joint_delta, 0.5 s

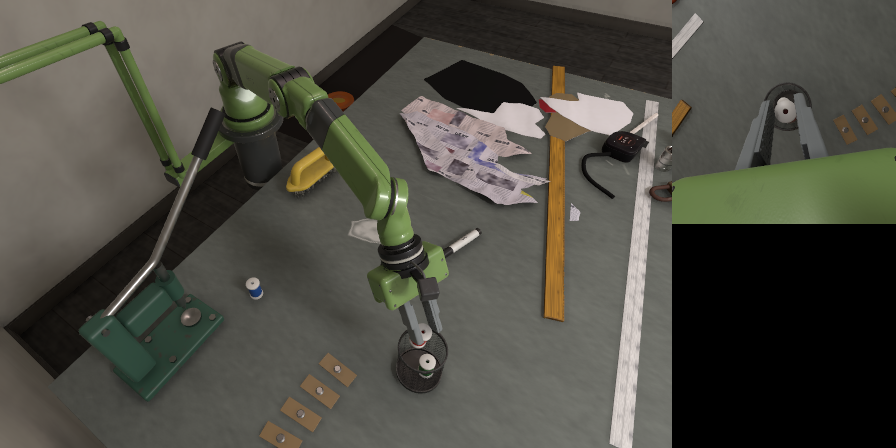R joints 24 69 32 -16 56 163, 648 -293 150, 47 -23 -85, -37 -93 4, 26. Camera 745 -599 793, -41 50 -76, 82 57 -7

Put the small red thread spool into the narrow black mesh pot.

R497563459482514514490
